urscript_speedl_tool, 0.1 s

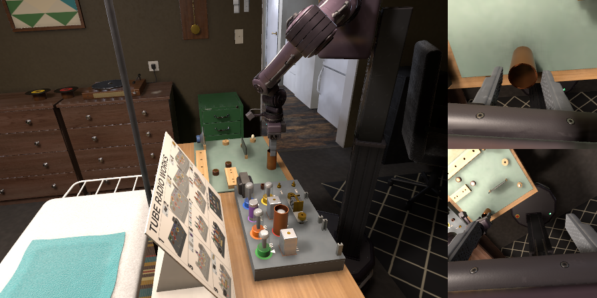R 70 21 1226, 0 100 0, 37 0 93, 110. L 164 505 949, 0 100 -1, 6 1 100, 49. Base. Camera 595, -2 46 89, 100 5 0

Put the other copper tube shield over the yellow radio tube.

speedl(in_tool([0.000, 0.000, 0.000, 0.00, 0.00, 0.00]), a=5) # right
rq_move(0) # right
speedl(in_tool([0.005, 0.000, 0.047, 0.00, 0.00, 0.00]), a=5) # left
rq_move(140) # left
set_base([0.000, 0.000, 0.00])
